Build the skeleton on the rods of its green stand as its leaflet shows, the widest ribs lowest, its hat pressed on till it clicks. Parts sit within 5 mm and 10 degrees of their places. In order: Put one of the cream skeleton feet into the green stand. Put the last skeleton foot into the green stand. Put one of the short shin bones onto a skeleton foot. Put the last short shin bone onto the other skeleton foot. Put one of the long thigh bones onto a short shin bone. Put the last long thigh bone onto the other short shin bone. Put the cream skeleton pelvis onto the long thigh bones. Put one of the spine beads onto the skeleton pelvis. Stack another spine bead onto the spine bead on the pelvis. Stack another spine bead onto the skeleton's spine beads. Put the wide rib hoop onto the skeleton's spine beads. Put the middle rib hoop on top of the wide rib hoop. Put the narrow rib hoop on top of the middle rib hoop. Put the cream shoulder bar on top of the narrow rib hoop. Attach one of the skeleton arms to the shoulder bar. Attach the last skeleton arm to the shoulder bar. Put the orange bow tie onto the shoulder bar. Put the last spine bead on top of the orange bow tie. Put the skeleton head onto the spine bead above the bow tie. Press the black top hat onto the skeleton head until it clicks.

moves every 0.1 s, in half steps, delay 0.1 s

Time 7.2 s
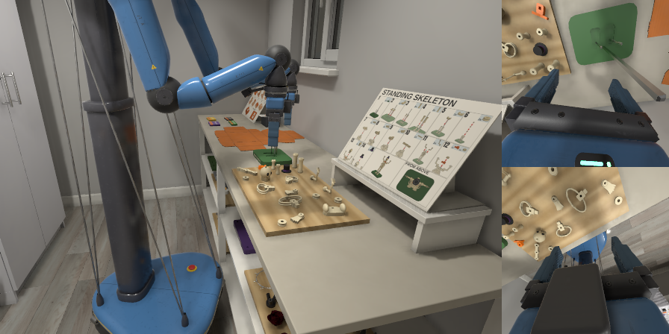C521 R515562465500600500490500400094e440527449 L539571578500600500510500600094e462524560

hold
B501496495
B502485482
B503471465
B503459450
B504451441
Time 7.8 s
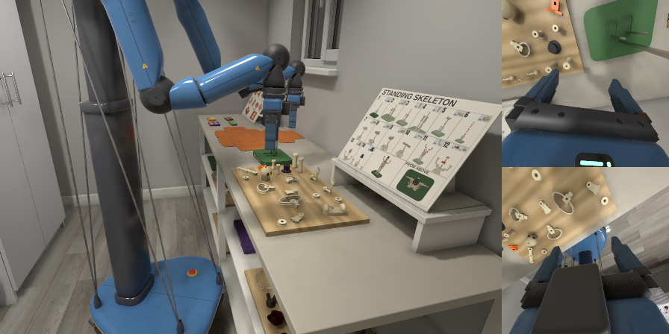C521 R512562450500600499483499402094e437527441 L544572561500600499517501598094e465524550

B504447437
B504448437
B503455444
L497500510 B503466457
B502479472
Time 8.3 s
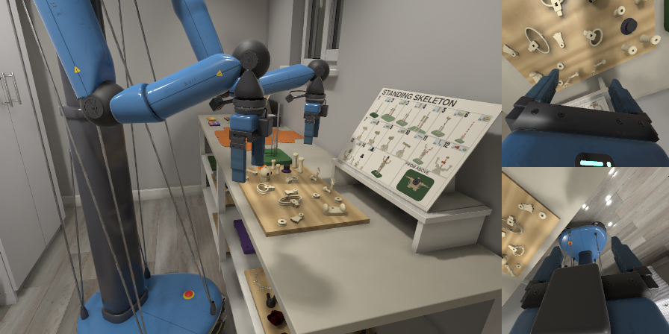C521 R495563397500600501461501408094e421527408 L551571498500600501539499592094e472524508

B501492489
hold
hold
hold
hold
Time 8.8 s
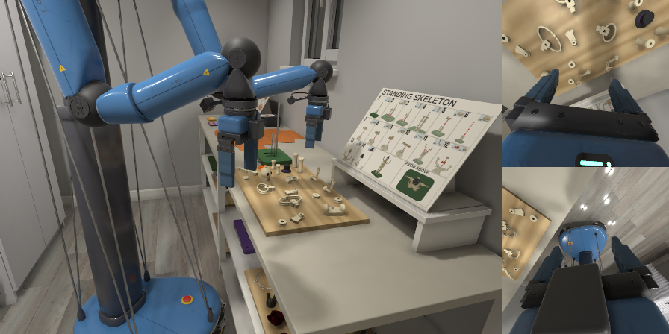C521 R493562393500600500458500409094e416527402 L552572492500600500542500591094e473524499

hold
hold
hold
hold
hold
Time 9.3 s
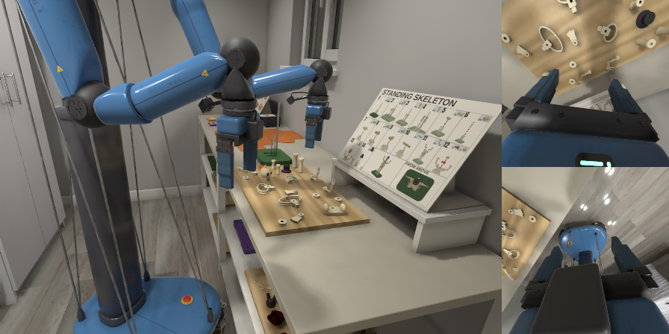C521 R492562392500600500458500409094e416527402 L551571491500600500542500591094e473524499

R494502497500502500500 L498506500502504498500
R483508488500504500500 L494510497504512498500
R467514475500508500500 L489520495508522495500
R453520466500512500500 L487528495511532491460
R434524462500516500500 L483538496515542489460
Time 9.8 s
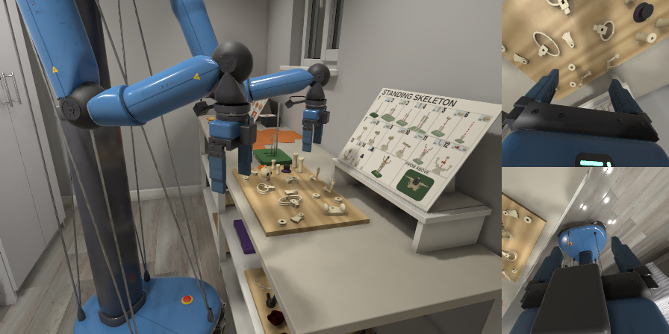C521 R487565389500600500454500411094e413528402 L550575491503600504553495585094e470525499

R420526460500518500500 L482542498519552488460
R410526462500520500500 L478544498523556490500
R406526467498522500500 L478540496523558490500
R407522473498522500500 L478536498523558492460
R408516481500522502500 L478532498525558492470
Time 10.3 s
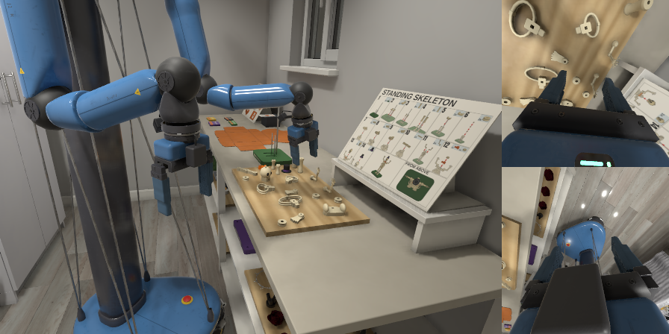C521 R464572379500600500438500422094e393530406 L545586490519597518586475545061e457528498

R422510487500518502500 L478528498525558494500
R439506494498514500500 L478524498525558494500
R458504498498512500500 L480520498527556493500
R472502499 L480518496528556495500
R484500500500504502500 L479516494528558495500
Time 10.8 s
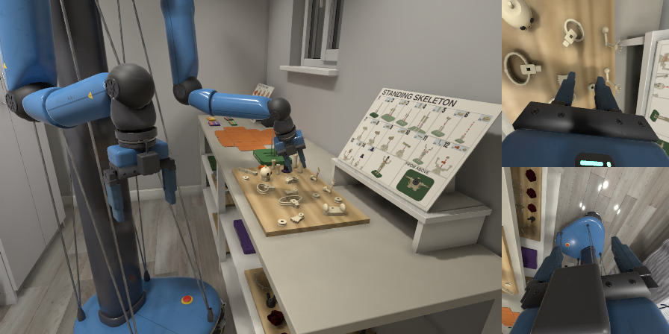C521 R447574377500600500427500432094e378527414 L539593489537589526593466486038e444530501

R492500499 L477514494530556495500
L477512492530556495500
L477510490530556497500
L475506490530556497500
L475506490530556495500
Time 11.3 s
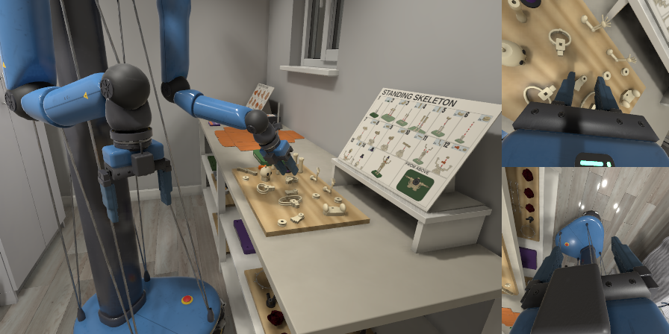C521 R445574376500600500426500432094e377527415 L532597487555580525568475431038e433529507

L477508490530554495500
L481508488530550497500
L485510489524542498500
R500500500 L493512493518532496500
L502514496512522497500
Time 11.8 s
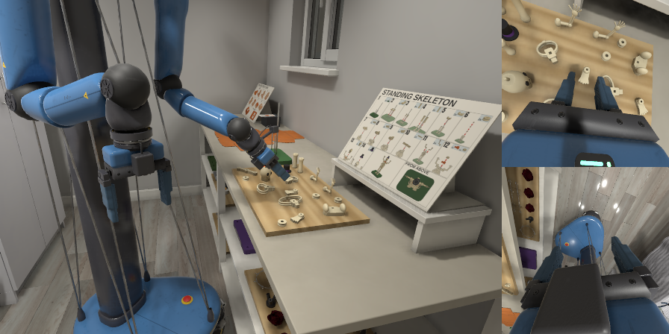C521 R445574376500600500426500432094e377527415 L527599484567572517529495404038e424528512

L506514499508512499500
L506510501
L506504501500502500500
L502502500
hold
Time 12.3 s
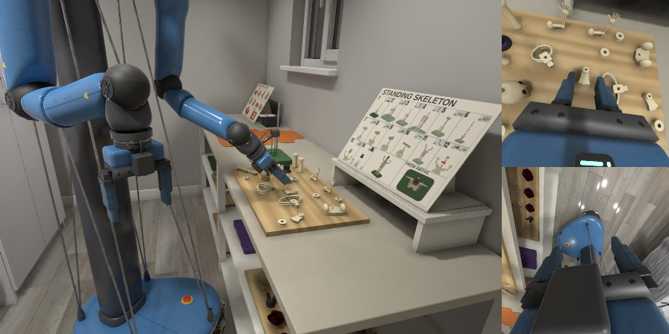C521 R445574376499600500426500432094e376527415 L528602484569571514520500402038e424528512

hold
hold
L504504502
L510512503
L520522502
L528530503
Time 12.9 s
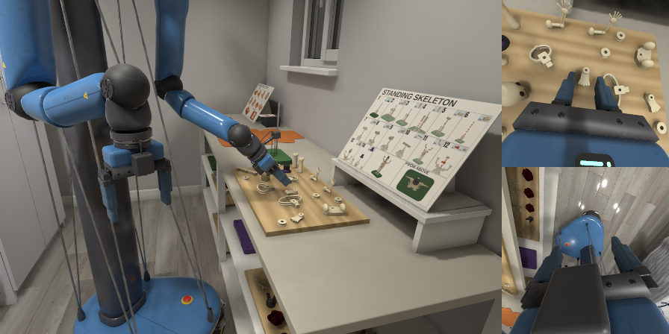C521 R445574376500600500426500432094e376527415 L530604484569571514520500402038e425528511

L531532505
L529530505
L523522506
L515514505
L508508501
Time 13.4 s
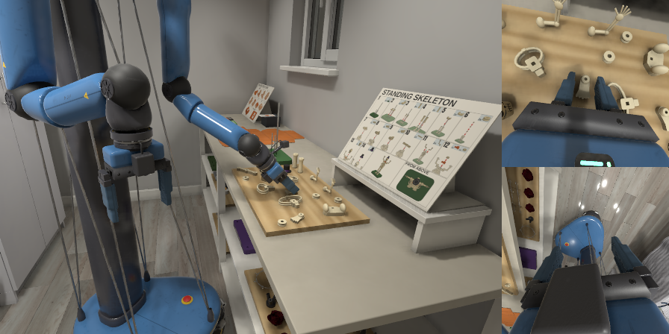C521 R445574376499600500426500432094e376527415 L537611486569571514520500402038e433529506

L504506500
hold
hold
L500498500500498500462
hold
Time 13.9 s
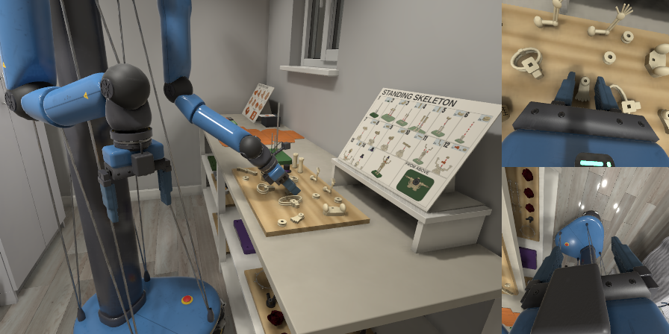C521 R445574376500600500426500432094e376527415 L538613486569571514520500402038e435529505

L500500500
hold
hold
hold
hold
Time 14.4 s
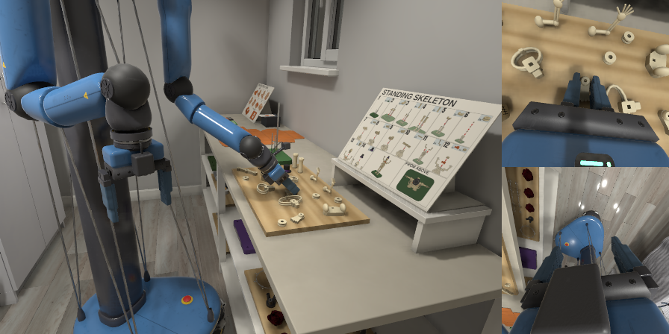C521 R445574376500600500426500432094e376527415 L538613486569571515521500402021e435529505

hold
L500492500
L500482502
L501472506496496500500
L499466512490486499500
L501472526478470498500
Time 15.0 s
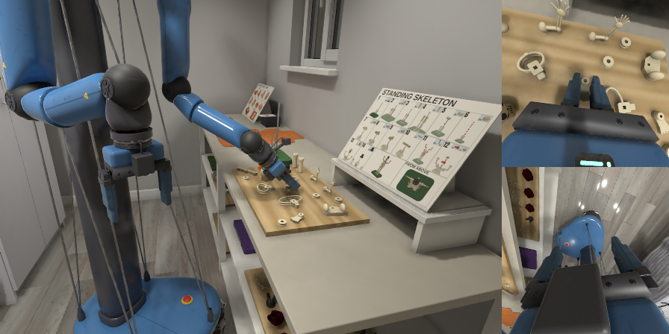C521 R445574376499600500426500432094e376527415 L538608487569571515524498403021e433529506

L502482538468456497500
L500488544463450495500
L498492544463446495500
L498492544461446496500
L498492542461446496500
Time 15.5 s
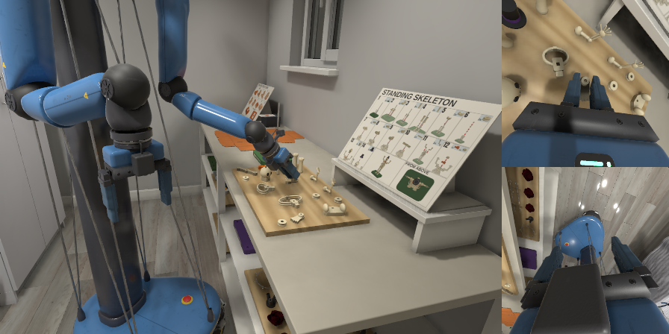C521 R445574376500600500426500432094e376527415 L538604497563575521561468428021e430529506

L496492541463446493500
L494492541465446493500
L494494541463446493500
L494494539463444492500
L493494537465444491500
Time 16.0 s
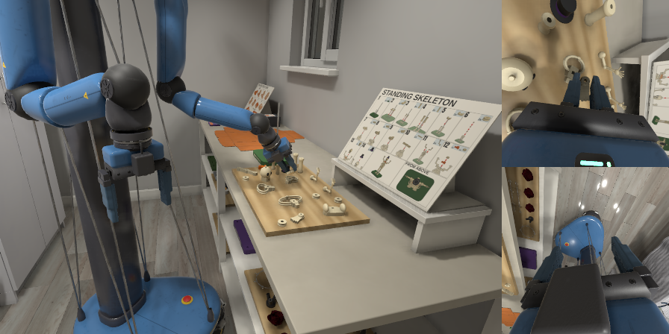C521 R445574376500600500426500432094e376527415 L537602509556580523583447483021e429529504

L493494537465446491500
L495494535465446491500
L493492535465444491500
L493492535465444489500
L493494533467446489500
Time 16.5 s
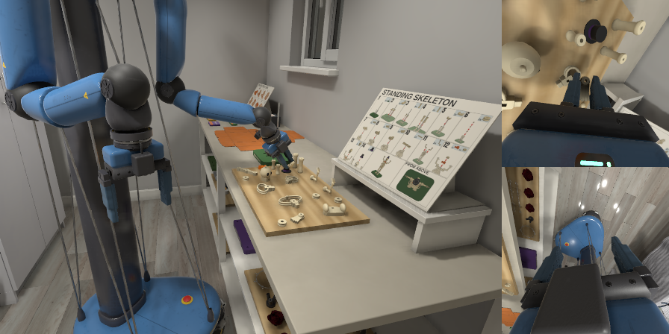C521 R445574376500600500426500432094e376527415 L535600519550583524570445545021e429529502

L495494533467446489500
L495492533467444489500
L493494533467444489500
L493494533467444489500
L495492533467444489500
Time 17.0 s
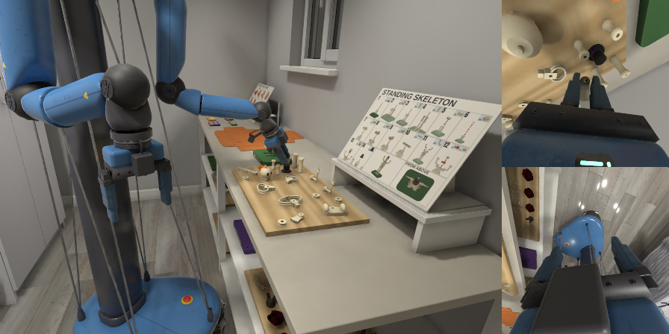C521 R445574376500600500426500432094e376527415 L534599528547586522528462588021e430529500

L495492531467444489500
L493492531469444487500
L493492531469444487500
L493494533467444489500
L493492533467444489500
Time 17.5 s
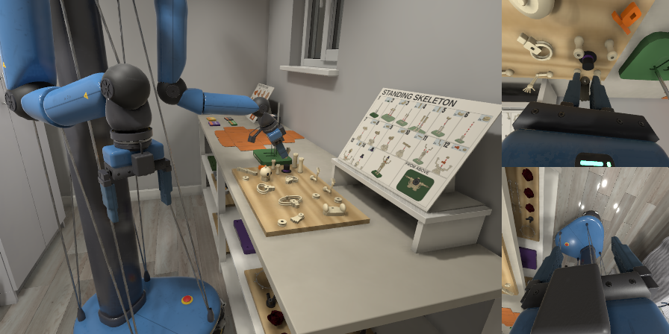C521 R445574376500600500426500432094e376527415 L532597537546587519474493596021e431529499

L493492531467444487500
L493490531469444487500
L493490533469444487500
L493490533467444487500
L491490533467444487500
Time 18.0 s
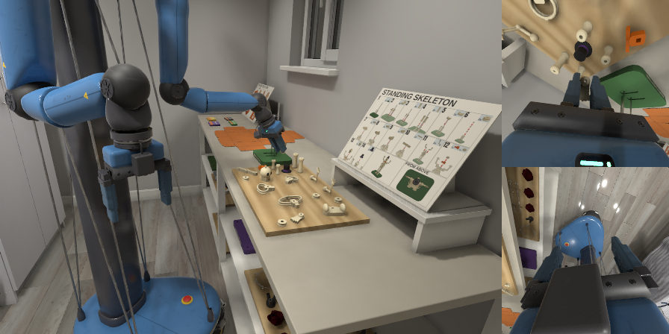C521 R445574376500600500426500432094e376527415 L530594546546587516429526566021e433529498

L491490533469444487500
L491490531467444487500
L489490531466444485500
L489490533466446485500
L487490533466446485500
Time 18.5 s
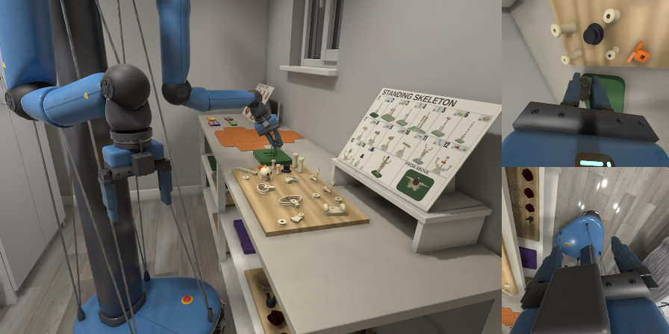C521 R445574376500600500426500432094e376527415 L527592554550586514413549509021e435529498

L487488533466446485500
L487488533466446485500
L487488533464446485500
L485490534464446485500
L485490534464446483500
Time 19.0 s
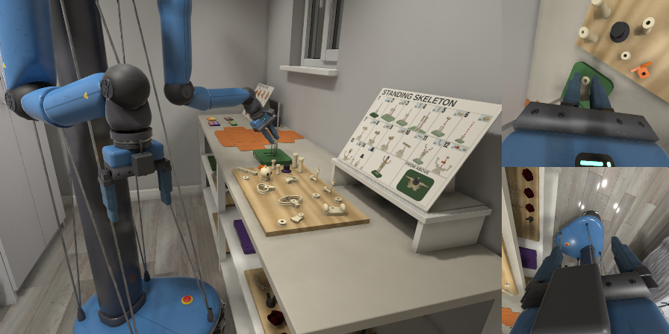C521 R445574376500600500426500432094e376527415 L524588564555582512432553449021e437530499

L485490530468450485500
L490492519481470490500
L497496506494490497500
L500500500
hold
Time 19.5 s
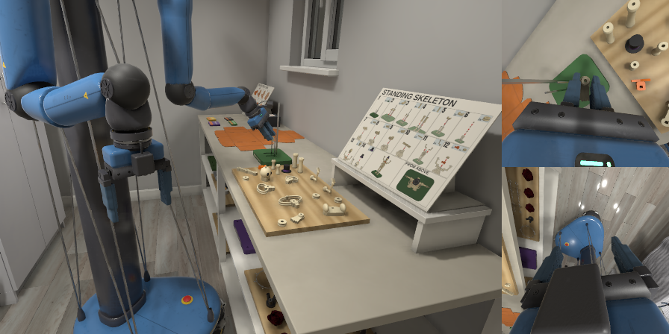C521 R445574376500600500426500432094e376527415 L521587569559580513456545423021e438530499

hold
hold
L491494515485478491500
L485490530468456483500
L483488536464450481500
L485488536464450483500
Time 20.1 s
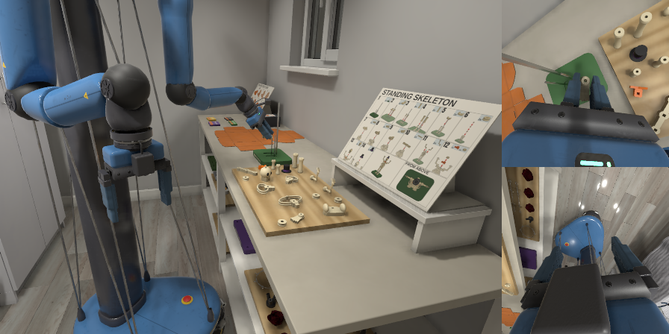C521 R445574376500600500426500432094e376527415 L519586573562577514477535409021e439530499

L489490535466454483500
L493490533470458483500
L497492528474464484500
L502494526479472488500
L510498521485480491500
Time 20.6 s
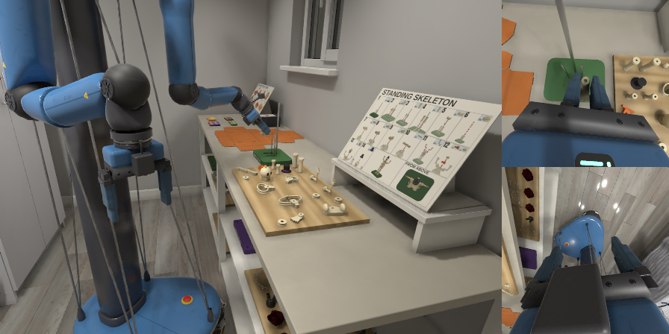C521 R445574376500600500426500432094e376527415 L517583582567572518519507402021e440530501

L513500515491488495500
L513500507496494498500
L508500501
hold
hold
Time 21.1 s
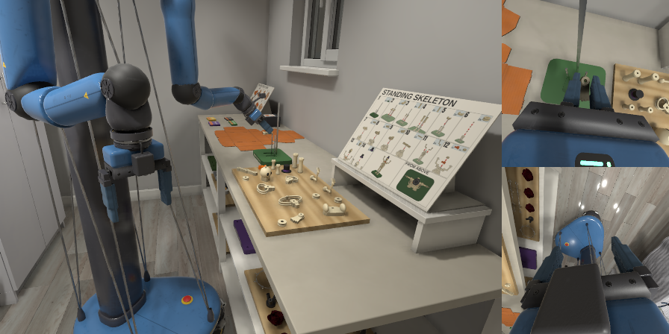C521 R445574376499600500426500432094e376527415 L520583585568571519527500404021e442530504

hold
hold
L508500503
L517500504
L522500504
L526502503498502500500
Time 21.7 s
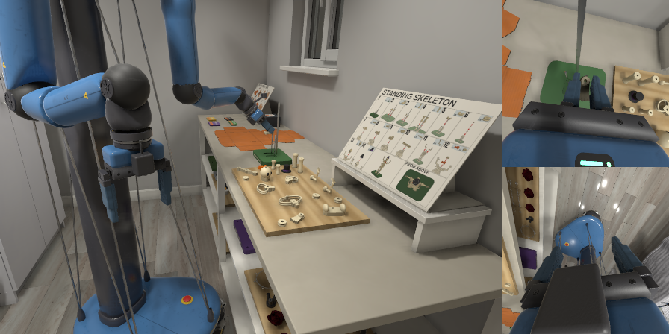C521 R445574376500600500426500432094e376527415 L523583585568571519527501404021e443530505

L520506504
L510508503
L504510500
L500510500
L500508500
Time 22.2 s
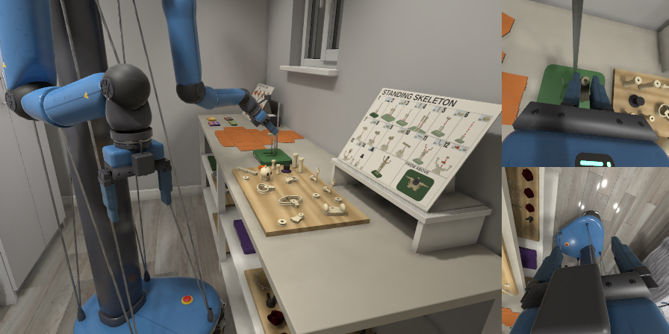C521 R445574376500600500426500432094e376527415 L527585586568571518526500403021e445529509

L500506500
hold
hold
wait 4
L500498498
hold
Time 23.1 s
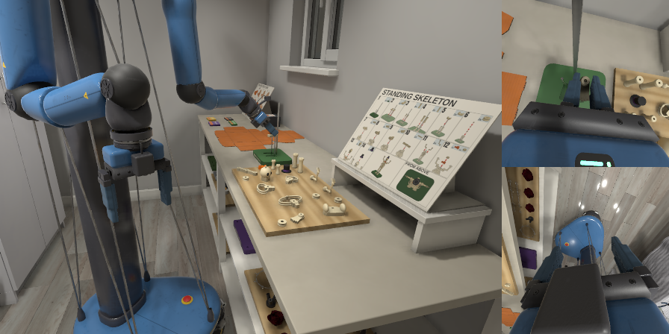C521 R445574376500600500426500432094e376527415 L526586586568571518526500403021e445529509

hold
hold
L500510500
L500522500
L500536500
L498548500
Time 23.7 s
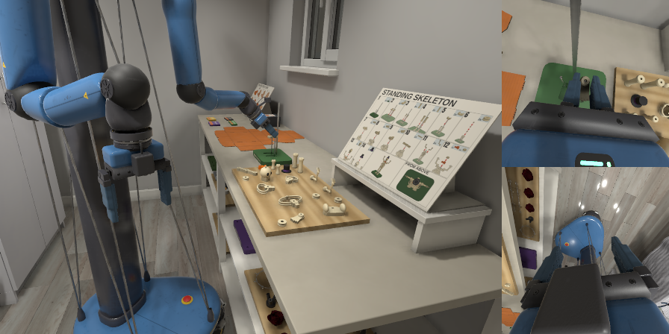C521 R445574376500600500426500432094e376527415 L526589586568571518526500403021e445529509

L500556500
L500560500
L500556500
L498550500
L498540500
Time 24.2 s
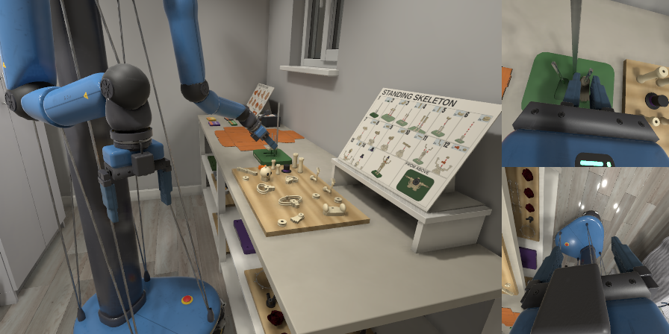C521 R445574376500600500426500432094e376527415 L527604586568571518526500403021e448529514

L498530500
L500518498
L500508500500500500510
L500504500500500500509
hold
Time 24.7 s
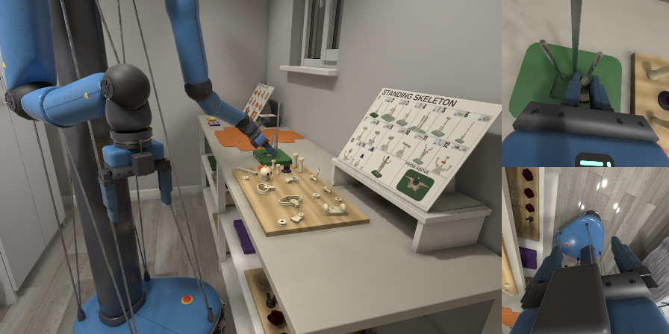C521 R445574376500600500426500432094e376527415 L526611586568571518526500403021e450528517

hold
hold
hold
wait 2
L496494498
L490488497
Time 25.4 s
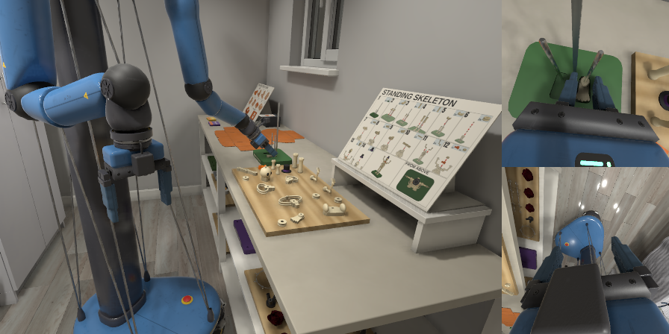C521 R445574376500600500426500432094e376527415 L526611586568571518526500403030e450528517

L479480494
L473472491502502502500
L474470478507512505500
L480472464513524509500
L489482451519540512500
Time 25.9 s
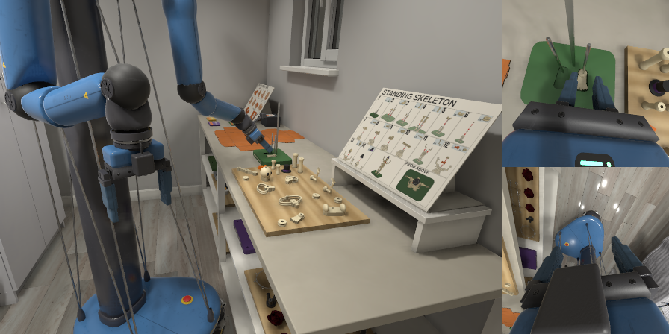C521 R445574376500600500426500432094e376527415 L520605582567572516520504402030e445529510

L496492442524552516500
L500496438526556518500
L496498436526558518508
L492498440524560516500
L490498441524560516500
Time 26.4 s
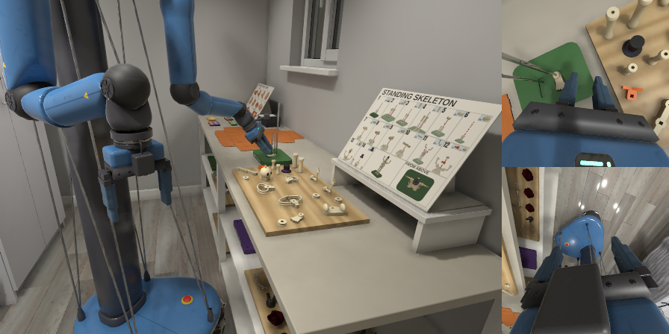C521 R445574376499600500426500432094e376527415 L519603566560580502468526409030e441530502

L490498443524560516500
L490498443524560516500
L493498446521560514500
L493498446521562514500
L495496446521562514500
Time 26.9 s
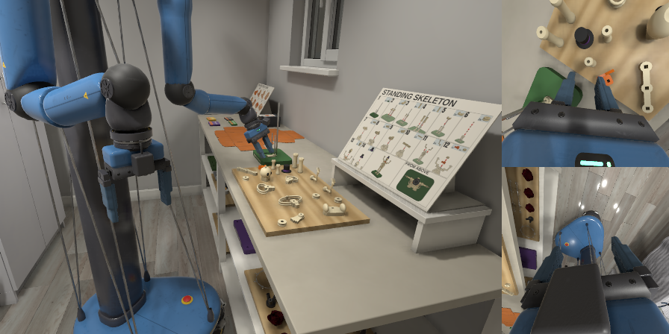C521 R445574376500600500426500432094e376527415 L516602550545589491421535449038e438530499

L499496448519562514500
L503496449519562514500
L505494449519562514500
L507494451517560512500
L509494451517560512500
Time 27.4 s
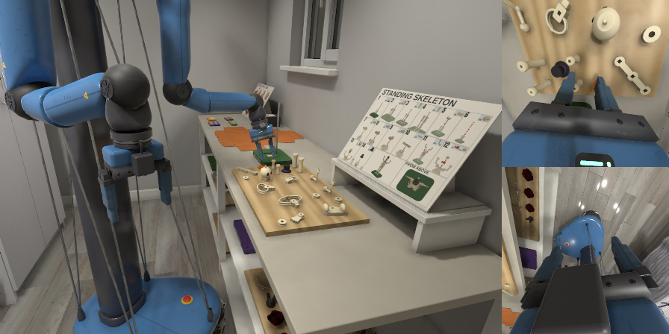C521 R445574376500600500426500432094e376527415 L516601536525596488404526510038e436529499

L511492449519562512500
L515490448519562512500
L519490446519560510500
L521488444519558510500
L521488442521560510500
